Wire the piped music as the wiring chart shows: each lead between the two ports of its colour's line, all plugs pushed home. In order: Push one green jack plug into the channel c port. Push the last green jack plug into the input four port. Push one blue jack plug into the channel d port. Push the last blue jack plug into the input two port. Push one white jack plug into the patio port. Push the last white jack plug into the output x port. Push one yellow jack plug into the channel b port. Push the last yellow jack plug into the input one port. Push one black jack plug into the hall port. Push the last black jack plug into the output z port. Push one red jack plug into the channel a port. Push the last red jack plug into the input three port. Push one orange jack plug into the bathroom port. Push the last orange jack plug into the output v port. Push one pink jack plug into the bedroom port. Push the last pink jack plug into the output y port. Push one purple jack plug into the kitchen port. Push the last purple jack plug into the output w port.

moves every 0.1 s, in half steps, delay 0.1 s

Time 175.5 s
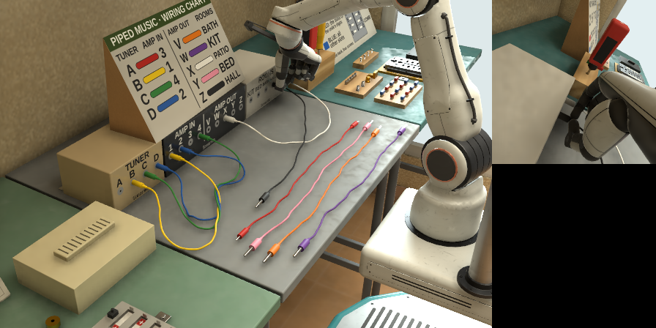C532 R530686666485598509552500586000t523553655i527577658m510562591r486559582l469559574e589580557

R516462464500484500500t501492499i499509499m500499507r500498505l501497504
R506474445499466498500i499509499m499500509r500498506l501499504
R495486432499452498500t500497500m499500509l502497505
R488494425500444500500m500500507r500500503l501498504
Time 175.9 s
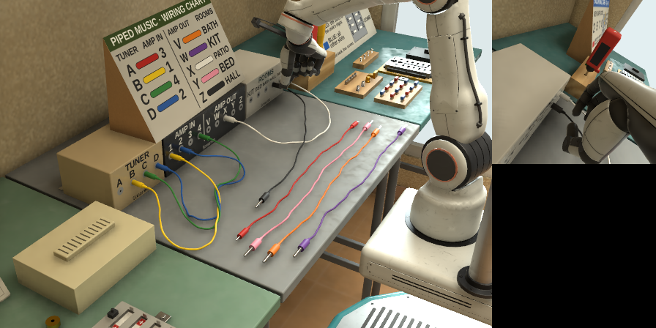C532 R531680655484599506531499595007t524546655i525587657m509562600r486557587l470556578e598575547

R485500422498442501500t500501500m500500503r500500503l501498504
R485502422498442501500t501500500i500499500m500501503r500500503
R485502422498444501500r500500503l500500502
R485502427498450501500r500500503l500501502
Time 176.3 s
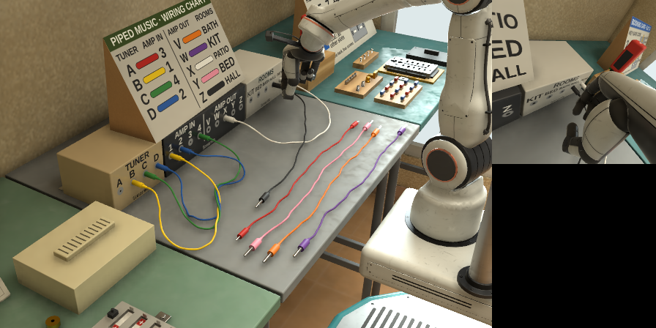C532 R528681638483599499489499599007t524546655i525587657m509562605r486557591l470554583e608573536

R482502426498452501500m500500501
R480502423498452501500l500501501
R480502418497454502500
R479504409497454502500
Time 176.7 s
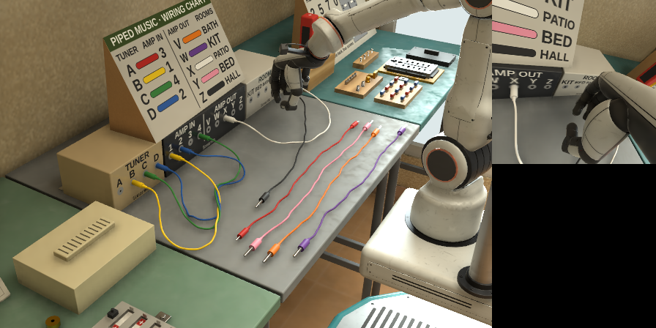C532 R524681621485599494456499590007t525546655i525587657m509562605r486557593l470555584e614573529

R474504398497452502500
R472504390497452502500
R472502383497454502500
R473502380496460500500
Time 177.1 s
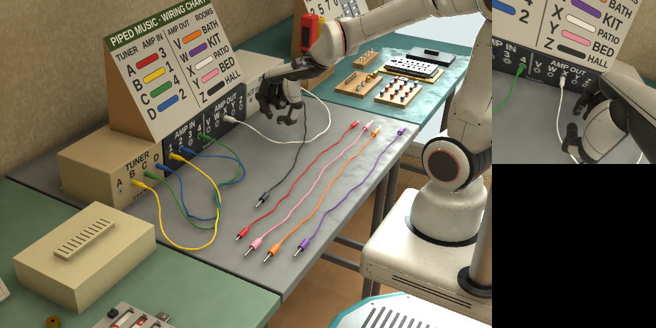C532 R520682602488599490431499572007t525546655i525587657m509562605r486557593l470556584e619573524

R475502391496468500500
R477504403496474500500
R481502417496480500500
R483500431495484503500
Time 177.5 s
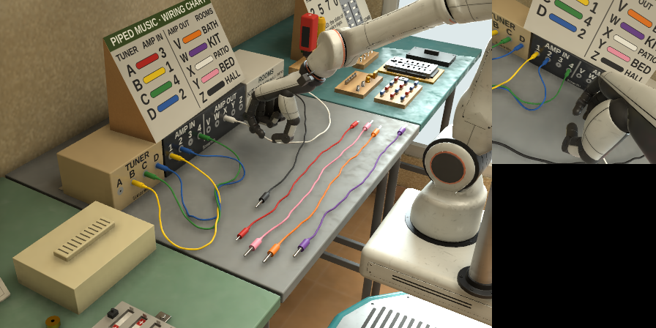C532 R515683580491599488417499555007t525546655i525587657m509562606r486557593l470556584e626574520

R486502443497486502500
R491500459496490500500
hold
R499498494
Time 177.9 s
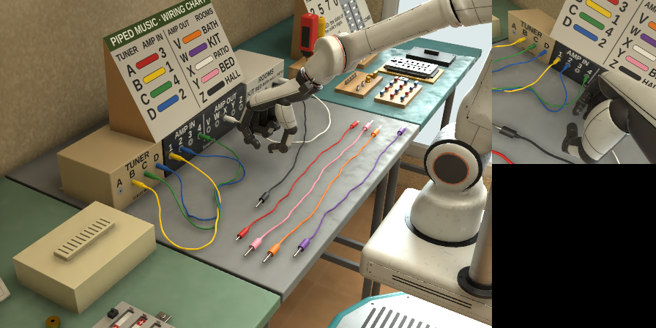C532 R513683569492599486412500548007t525546655i525587657m509562605r486557593l470556584e629575520

hold
R500500500
B498502500
B491510500
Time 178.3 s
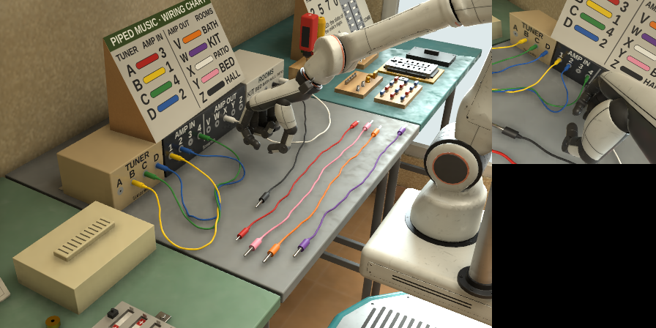C532 R513683569492598485412500548007t525546655i525587657m509562606r486557593l470556584e629575520

B481522500
B473532500
B471535499
B475531499
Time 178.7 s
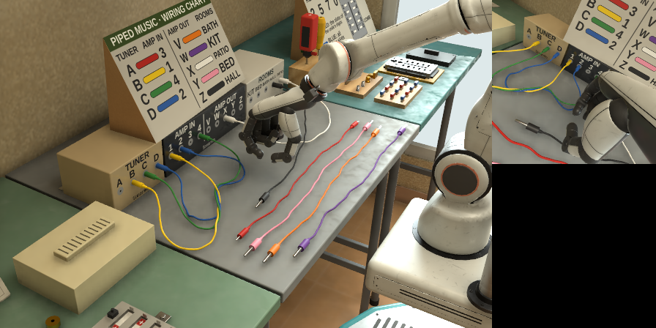C532 R515683553492598484412500548007t525546655i525587657m509562605r486557593l470556584e631575505

B483521500
hold
hold
hold
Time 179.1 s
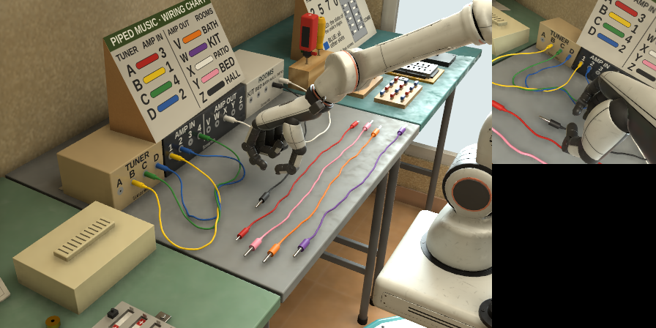C532 R516683546492599485412500548007t525546655i525587657m509562606r486557593l470556584e633575498

hold
hold
hold
R496516493
R493534485500498500500
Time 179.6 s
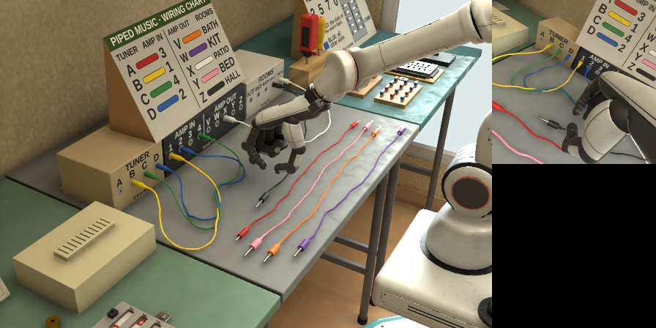C532 R516683546492598485412500548007t525546655i525587657m509562605r486557593l470556584e632574499

R490546480
R490548480500498500500
R492544484
R495538489499498503500
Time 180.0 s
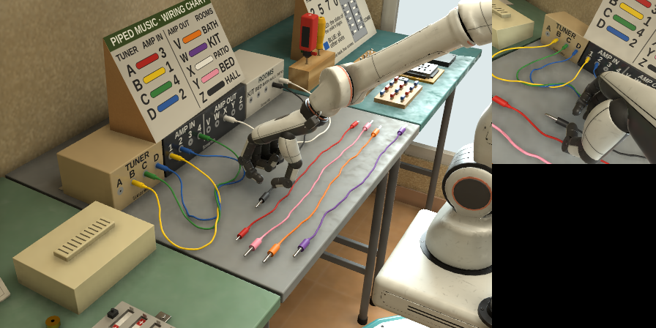C532 R514692543493599485411501546007t525546655i525587657m509562606r486557593l470556584e627574502

R497528495
R499520498
hold
R502502499500500500500
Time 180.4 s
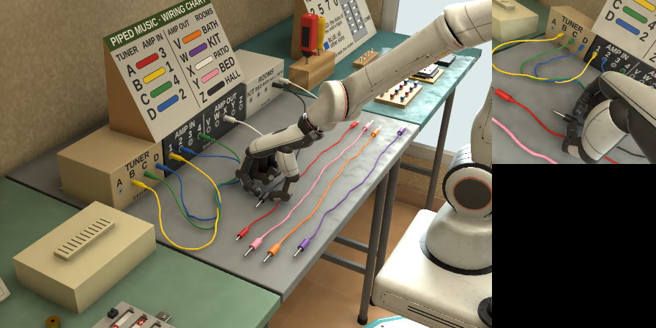C532 R513699541492598484411500546006t525547654i525587657m509562606r486557593l470556584e623573504

hold
Rt500502500i500497500
Rt499504500i500495500
Ri500495500
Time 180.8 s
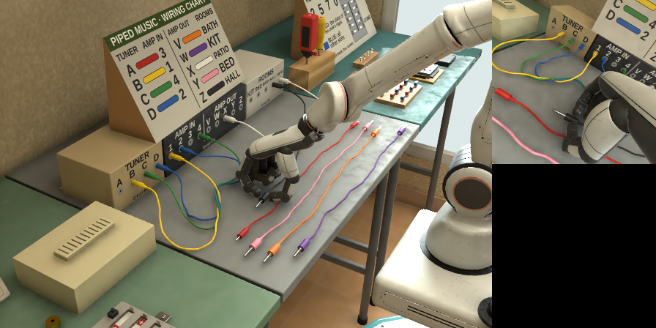C532 R513699541492598484411500546004t525548654i525585657m509562605r486557593l470556584e623573504

Rt500503500i501495500
Rt500498500i500499500
Rt500501499i500498498m500500499r500500499l501500499
Rt501504498i501495497m500499495r500500496l501500496
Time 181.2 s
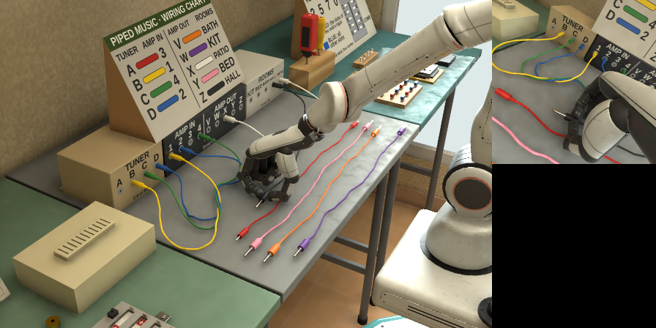C532 R513699541492598484411500546001t524549654i526582657m509562605r486557593l470556584e623573504

Rt501506497i501494497
Rm500500495r500500496l501501496
Rt501507498i501494498m500500495r499500496l501501496
Rr499500496
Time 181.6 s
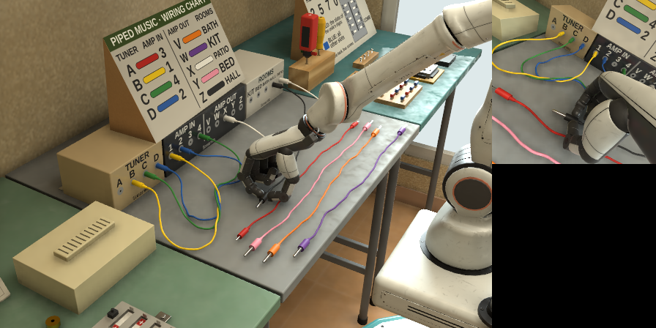C532 R513699541492598484411500546000t524550653i526580656m509561600r486557589l470556580e623573504

Rm500500496r500501496l500501497
Rm500500496r500501496l500501497
Rm500500496r500501496l500501497
Rm500501496l500501497
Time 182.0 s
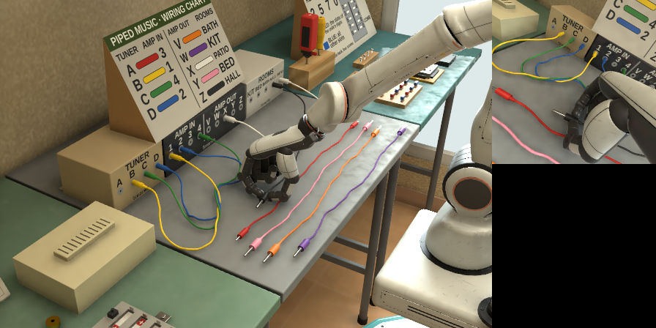C532 R513699541492598484411500546000t525551654i526580656m509561594r486558583l470558575e623573504

R501502502r499502498
Rm500502498l500501499
hold
Rm500501499r500502499
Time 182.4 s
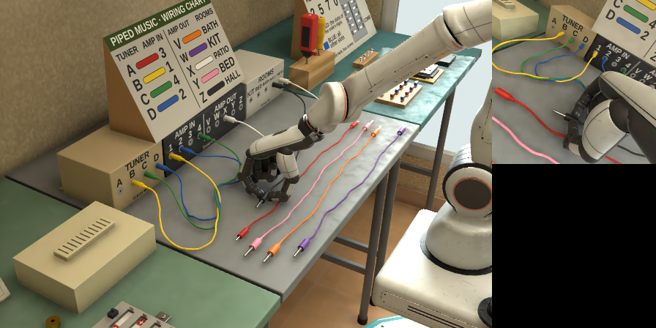C532 R513699541492598484411500546000t525551654i526580656m509564589r486560580l469559573e622573504

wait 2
R501482506t501510496i501491495
R507466515500504500500t502512495i502489494
R510462531500516500500i502488494
R512470546500528500500
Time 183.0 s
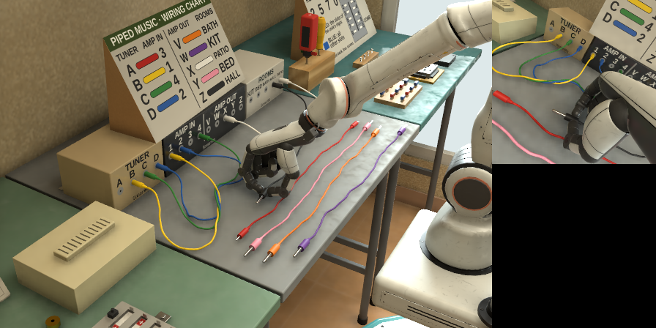C532 R514695543492598485412500548000t525552654i526580656m509564589r486561580l469559573e626573502

R513476555500534500500
R514482557500534500500t501512495
R513488555502534499500
R514490557502536499500
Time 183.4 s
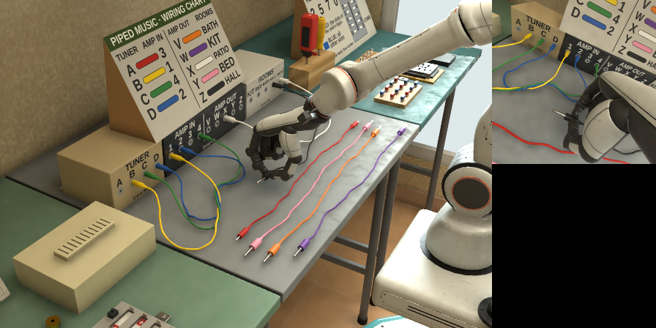C532 R516690554487598486426500568000t524552654i526580656m509564589r486561580l469559573e628574501

R514488560502538499500
R517488565501542497500
R517488569502544499500
R518488578503552498500
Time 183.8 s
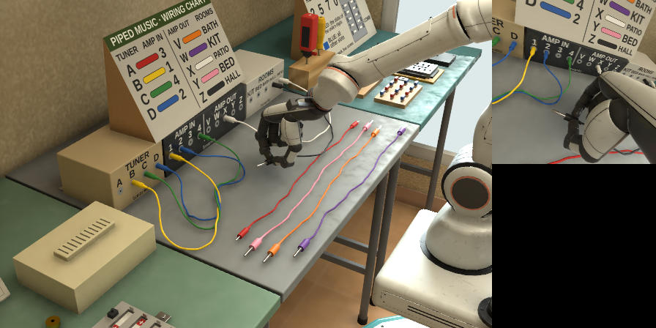C532 R519688565485598489445501584000t524552654i526580656m509564589r486561580l469559573e627574501

R519488587503558498500
R518488590503560498500
R520488589502562499500
R520486589502560499500
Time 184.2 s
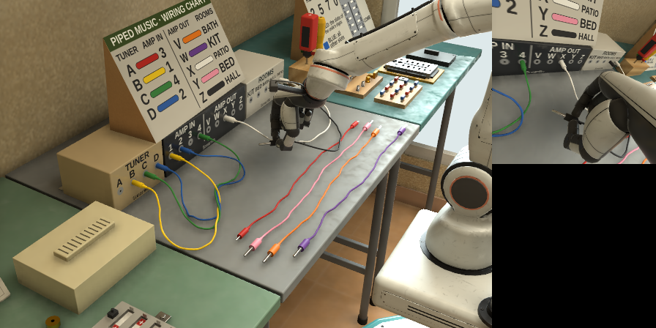C532 R523686585482598496488501599000t524552654i526580656m509564589r486561580l469559573e617573507

R519486587503560498500
R516488579503556498500
R514490571503550498500
R510492562501542497500
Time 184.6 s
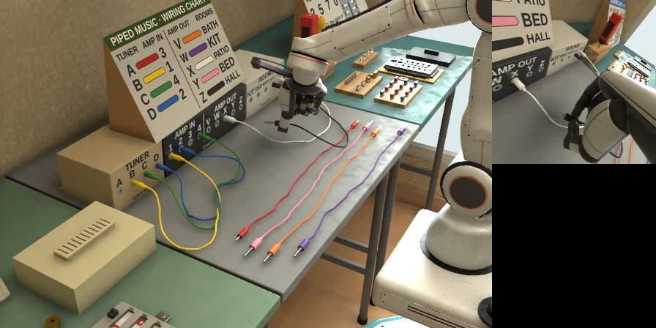C532 R527683604482598504530501595000t524552654i526580656m509564589r486561580l469559573e606573515

R507496552501534497500
R498504542502524499500
R493508530502516499500
R495506515
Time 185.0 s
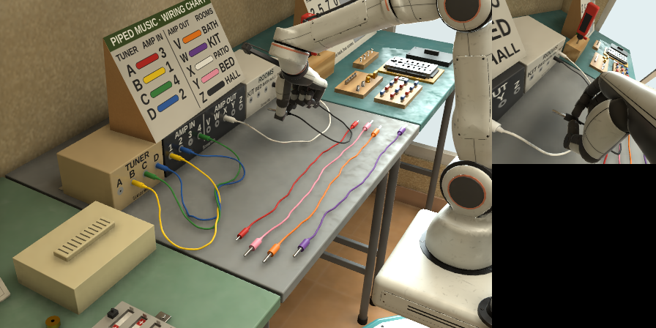C532 R527683614485598508551501586000t524552654i526580656m509564589r486561580l469559573e598576522

hold
R500498500
hold
R497500502
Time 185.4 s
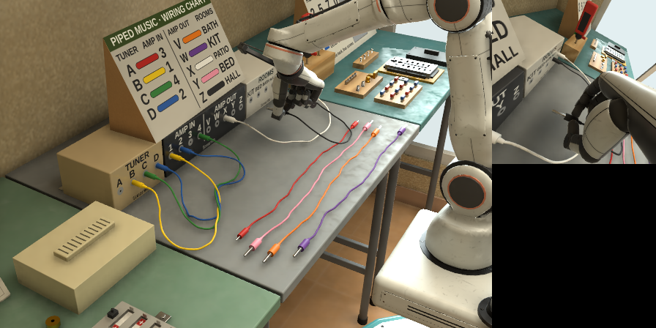C532 R526683616485599509552500585000t524552654i526580656m509564589r486561580l469559573e597576522

R479508511501504502500
R460516523502506503500
R450522529501506502500
R449518532501506502500
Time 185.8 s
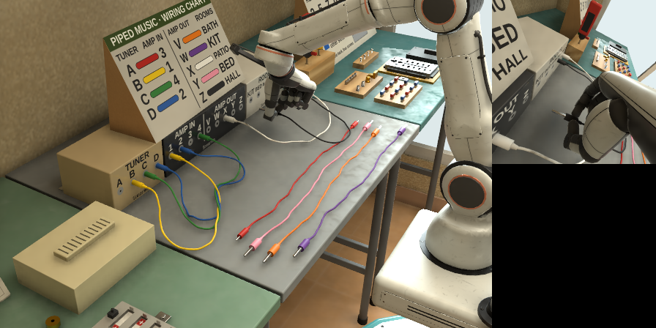C532 R519687620485598510555500583000t524552654i526580656m509564589r486561580l469559573e589579528

R454510529
R464504522
R475498516
R485498510
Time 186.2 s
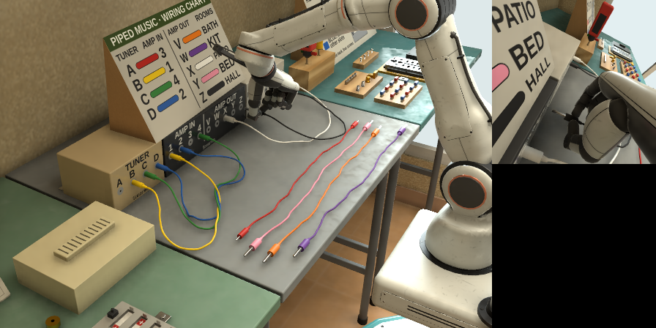C532 R511688625485598510557500582000t524552654i526580656m509564589r486561580l469559573e583583532

R490498506
R490498506
R495498503501500502500
hold
